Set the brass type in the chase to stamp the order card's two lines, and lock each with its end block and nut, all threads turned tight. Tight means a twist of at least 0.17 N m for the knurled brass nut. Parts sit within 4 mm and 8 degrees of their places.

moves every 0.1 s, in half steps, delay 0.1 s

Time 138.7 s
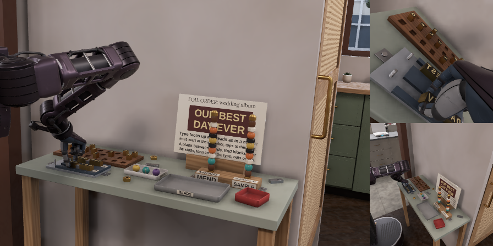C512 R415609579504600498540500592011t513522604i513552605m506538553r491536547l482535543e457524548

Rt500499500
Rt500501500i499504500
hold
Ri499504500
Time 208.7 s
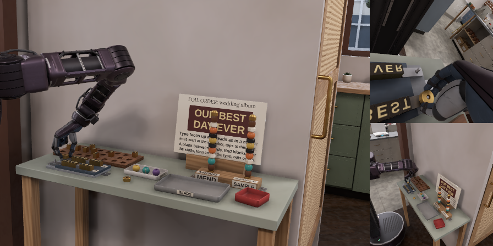C512 R405608597501600500403501478016t511525604i520554605m504553605r492536547l482535543e454526559

R496498499500618500500t504517495i498492498
R498498499502574501500t505519494
Rt505520493i498491497m501492497
R498498499500506500500t505519494
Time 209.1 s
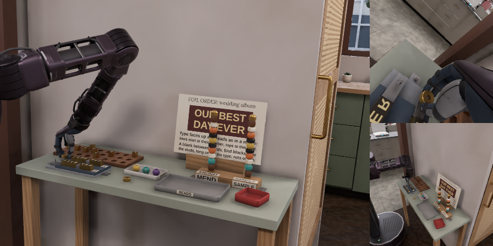C512 R405608597500600500413500550017t511524604i520553605m504553605r492536547l482535543e455514555

Ri499491497m500493497
Rt505518494
Rt504516495i499493497m500493497
R498500499502492501500t502507498i499497499m501497499
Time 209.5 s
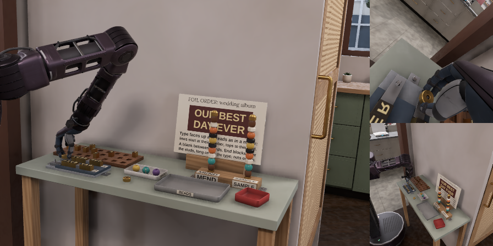C512 R405608597500600499415500552017t511525604i521553605m505554605r492536547l482535543e454514555

R498500499502480501500t500499500i499500500m501501500
R496498499500446500500t500497500i499503500m500503500
R498500499501406498500t500496500i500504500m500504500
R499500502500378500500
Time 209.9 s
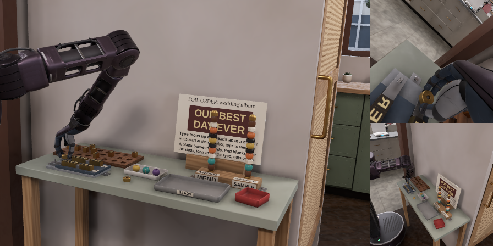C512 R405608597500600500408500538021t511522604i520555605m505555605r492536547l482535543e457518554

R499500502500370500500
R498498501500368500500i500501500m500501500r500499504l500499501
R496498501500366500500t501500500m500501500r500499503l501498504
R496498501498366499500r500498504l500499503
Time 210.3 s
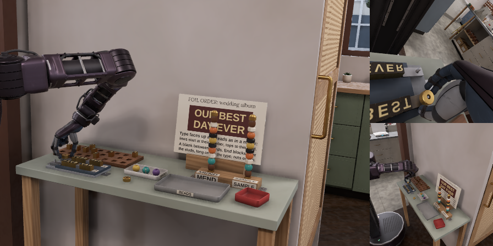C512 R405608597500600501410500456026t511520604i520558605m505558605r492536548l482535543e452529561

R496500501499368498500r500499504l500500504e410486570
R498500501501368498500r500499504l500499503e391448569
R498498501501368498500r500500503l501499503e386432559
R498496501501368498500i500501500l501499502
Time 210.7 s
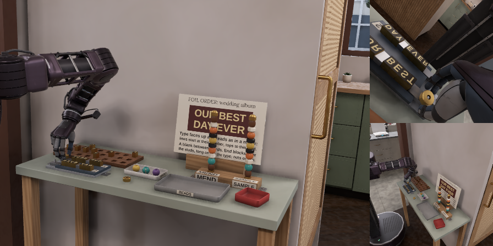C512 R405608598499600500478500403027t512520604i520558605m505559605r492534553l482533548e436528575

R498496499501368498500r500500501
R501498498501368498500l500500501
R499498498501366498500e476474504
R498498499500368500500e501484496
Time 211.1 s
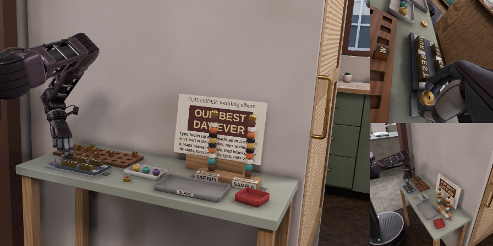C512 R405608598500600500562500422027t512520604i520559605m505559605r492534555l482532550e422519581

R496498499500370500500e519490491
R498498499502370501500e531492486
R498500499502370501500e538490482
R498502499502370501500
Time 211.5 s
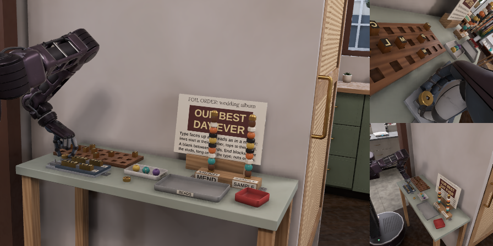C512 R405607598500600499600500500027t512520604i520559605m505559605r492534555l482533550e424516579

R498502499502368501500e552480469
R496502499499368502500e587502450
R497502497499370502500e628532422
R501502498499370502500e644550395
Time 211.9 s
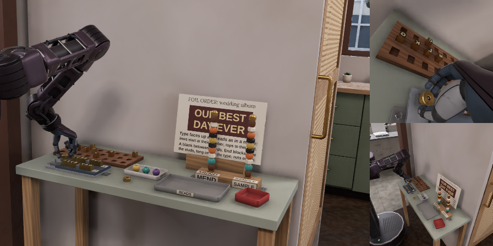C512 R404608598500600499563501578027t512520604i520559605m505559605r492534555l482533550e435514573

R502500499502370501500e631552381
R504500499502370501500e595532394
R502500501501370502500e551504429
R501498504501402502500e519480468
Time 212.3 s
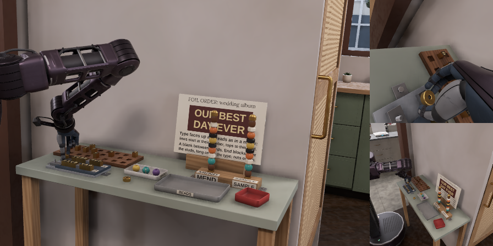C512 R405608597501600499480502598027t512520604i520559605m505559605r492534555l482533550e458522554

R498496506503452505500
hold
hold
hold
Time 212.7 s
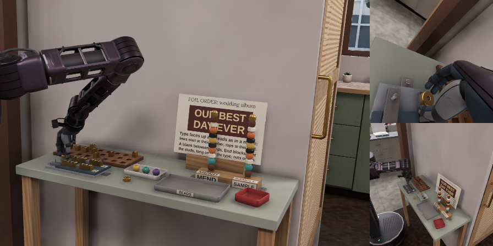C512 R405608597500600500440500580027t512520604i520559605m505559605r492534555l482533550e460520550

hold
R498500499500512500500t500502500i500498500m500498500
R498500499500530500500t500504500i500496500m500496500e519546478
R498502499499568498500t500504500i500496500m500496500
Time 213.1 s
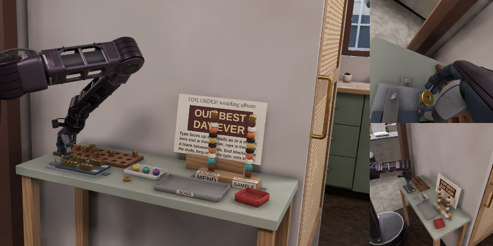C512 R405608597500600500442500582027t512520604i520559605m505559605r492534555l482533550e461521549

R498500499499604498500t500499500i500496500m500495500
R498500499501626498500t501507498i499497499m500497499e480580534
R496498501502630501500t503524491i498489496m499489495r500501498l500501498e447536577
R494500500500620500500t505538480i497482492m499481490r500500497l501500498
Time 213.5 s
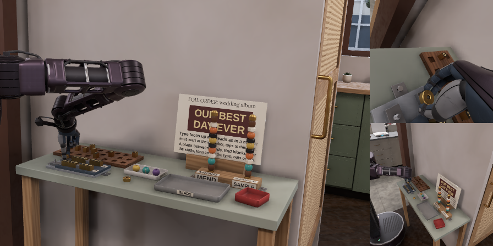C512 R405608597500600499498501600021t512523604i520555605m505556606r492534555l482533550e462536548

R496498501501606498500t506540477i497479491m499480489l501500498e376398629
R498498501501600496500t507539477m499479489r500500498l501500498e359378618
R499496502499612496500t508537479r500500498l500500498e351400593
R502496501499626496500t508535481i499481493m500481491r500500498l500500498e379446561
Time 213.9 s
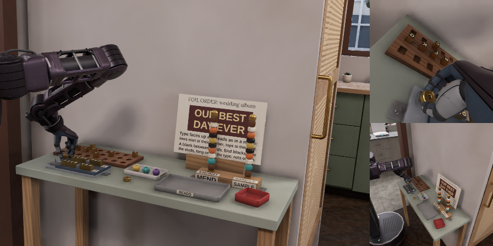C512 R404608597499600500567501574016t511526603i518554604m505555604r492534552l483533548e442524570

R502496501499632498500t507532484i500482494m500482492r500500498l500500498e412476539
R500496500501632498500t505530486i499485495m499485493r500500498e441494525
R499496502501634498500t504526489i498488496m496487494r500500498l500501498e458502517
R499498502501632498500t504521492i498491497m498490495r500501498e474508511
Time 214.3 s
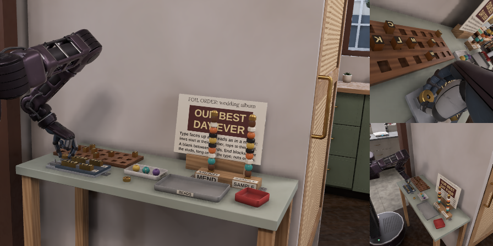C512 R405608597499600500600501498016t512526604i521553605m507555605r492534550l482533545e424517579

R500498500501632498500t503517495i499493498m499492497e490510506
R500498500500632500500t503514496i498494498l500501499e508516500
R500498500500632500500r499501499
R500498500500632500500t503515495
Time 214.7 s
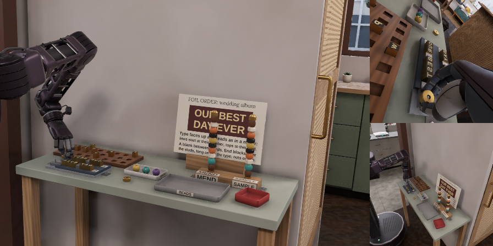C512 R405608598500600500561500421017t512525604i520554605m505555605r492534548l482534544e421519581

R501498498500630500500t503518494i499491497m499491496
R499498498500630500500t503521492i499489496m499489495r500501499
R499500498500632500500t503524490i498487496m500487494e591524449
R499500498500632500500t504525490e605532432
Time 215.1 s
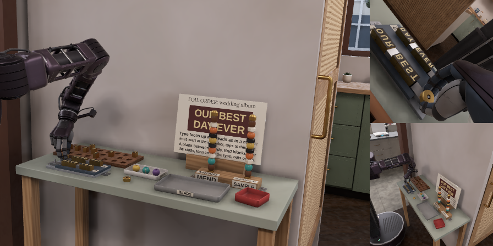C512 R405608598500600500477500403017t513525604i520554605m504555605r491535547l482535543e433524576

R499498498500630500500t504526489i498486496m500487495
R499498498500630500500e584500422
R499500498500630500500t503524490i498488496m499488495e572486423
R497500497502632501500t503522492i498489496m499489495
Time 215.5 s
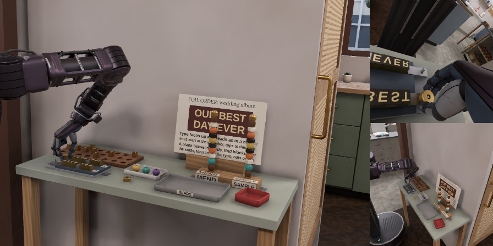C512 R405608597500600499410500457016t512525604i521554605m505554605r492536547l482535543e450527563

R496498499502632499500t503519494i498491497m500491497
R496498499502616501500t503517494i498492497
R496498499500572500500t503516495m500493498
Rt503515495i498494498
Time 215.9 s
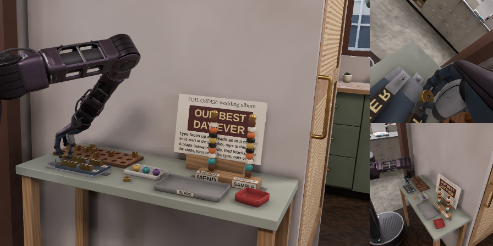C512 R405608597500600500409500542017t512525604i521553605m505554605r492536547l482535543e456517554

hold
Ri499493498m500493497
Ri499493498
R498498499500492500500t501507498i499497499m500497499
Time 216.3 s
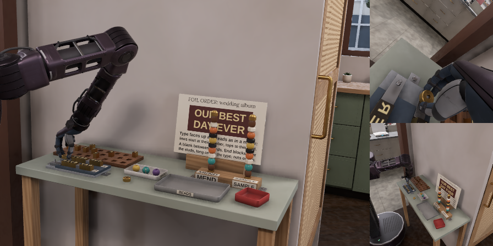C512 R405608597500600499415500552017t513525604i520554605m505554605r492536547l482535543e455514555

R498498499500478500500t500499500i500501500m500501500
R496500499500444500500t500497500i500503500m500503500
R498500499501406498500t500496500i500504500m500504500
R500500500502380501500i500503500
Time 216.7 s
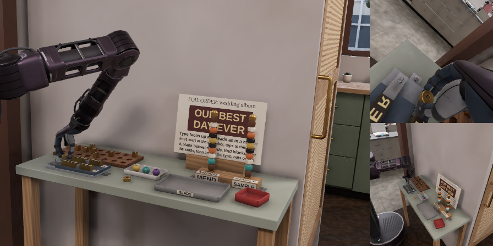C512 R405608597500600499407500537021t513522604i520556605m505555605r492536547l482535543e457518554

R499500502500372500500m500503500
R498500501500368500500r500498502l500499503
R496498501500370500500r500498505
R496498501500368500500r500499504l500499505
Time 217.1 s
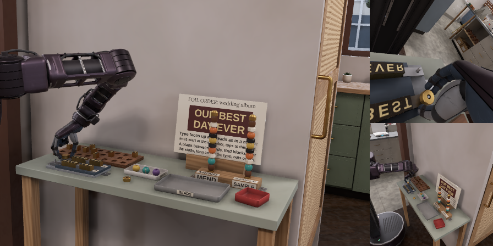C512 R405608597500600500410500457027t513520604i520559605m505559605r492535547l482535543e452530561

R496498501499368498500m501500500r500500503e410484570
R496500501499368498500l501499503e393454569
R498498501501370498500r500500502l501499502e390436558
R498496499501368498500l500500501e403442541
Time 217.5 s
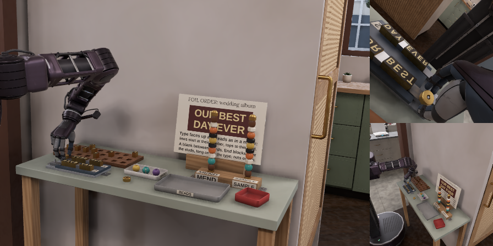C512 R405608598499600500476500403027t513520604i520559605m505560605r492534552l482533548e436528575

R499496498501368498500r500500502l500500501
R499496498501368498500r500500502
R500496500501372498500e478478504
R498498499501370498500e499486498
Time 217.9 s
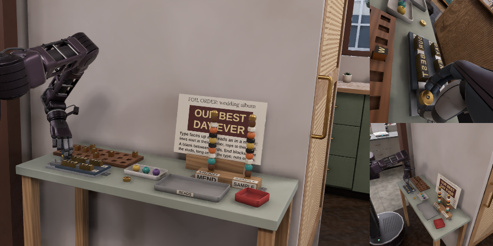C512 R405607598499600500561500420027t513520604i520559605m506560605r492534554l482533550e421519581

R498498499500370500500r500500501e517492492
R499500498500370500500e529494487
R498500499502370501500e543494481
R496502499502370501500
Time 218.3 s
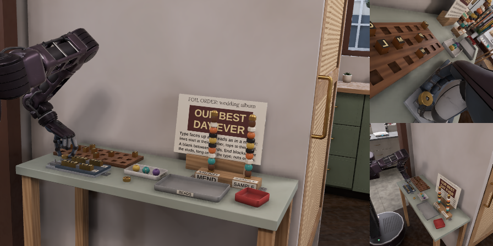C512 R405607598500600499600500496027t513520604i520559605m506559605r492534555l482533550e423516579

R498502499502370501500
R497502497499370502500e575494457
R497502497499370502500e620530428
R499502498499372502500e645552400
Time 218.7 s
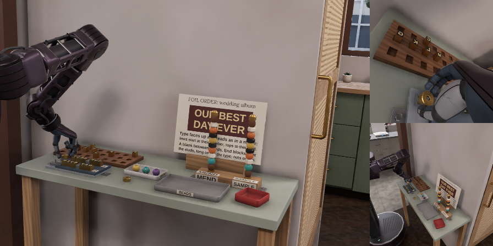C512 R404608597500600499566500575027t513520604i520559605m506559605r492534556l482533550e433514574

R504502499502372501500e635556382
R504500499501368502500e605538386
R504500499501370502500e563510418
R501498502503406503500e526492460
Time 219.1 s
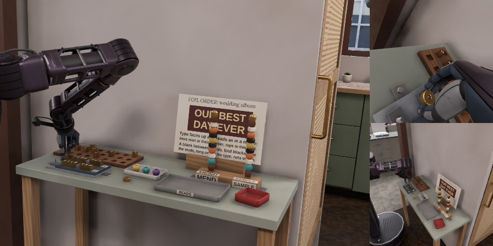C512 R405608597501600498484502599027t513520604i520559605m506559605r492534556l482533550e457522554

R498496506503454503500
hold
hold
hold
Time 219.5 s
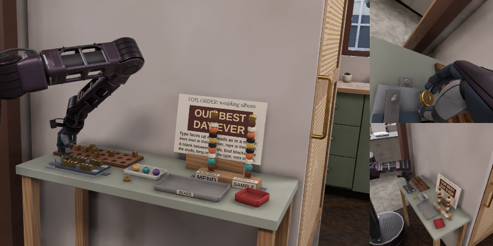C512 R405608597500600500444500583027t513520604i520559605m506560605r492534556l482533550e460521550

hold
R498500499500512500500t500502500i500498500m500497500e512520487
R496500501500528500500t500504500i500495500m500494500e521548477
R496502499500556500500e528592468
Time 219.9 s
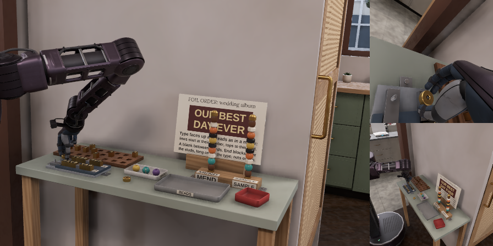C512 R405608597500600500447500585026t513520604i520558605m506559605r492534556l482533550e461522549

R498500499500582500500t500504500i500496500m500496500e515608477
R499500498498600499500t500508498i499497499m499496498r500500499
R498500499501604498500t502523492i498489496m499487494r500500498l500500498e470550548
R494500500501600498500t505535482i497481492m499480489l501500498e446490587
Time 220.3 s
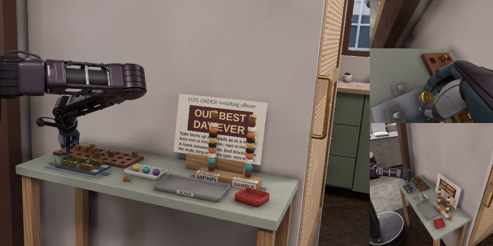C512 R405608597499600499492501600019t513523604i520555605m506556606r492534555l482533550e464539545

R494500500500596500500t505532485i497482493m499482491r500500497
R496498501500598500500m498481491l501501498e376372631
R498496501499602496500t506529486i498484494r500500498e354372619
R500496500499604496500t506526489i499485495m498484493r500500498l500500498e366408585
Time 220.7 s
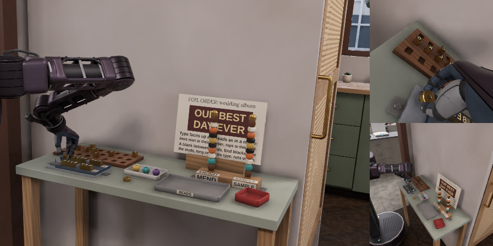C512 R404608597498600500555502584016t511526604i519553605m506555605r492534553l483533548e449530565

R498496499499604498500t505524491i499488496m496486494r500500498l500500498e398452552
R500496500501604498500t506519493i497491497m497488495r500500498e424476535
R499496502501604498500t505516495i497492498m500491497r500500498l500500498e441490525
R499496502501604498500t504513496i498493498m501493497r500500498e455496519
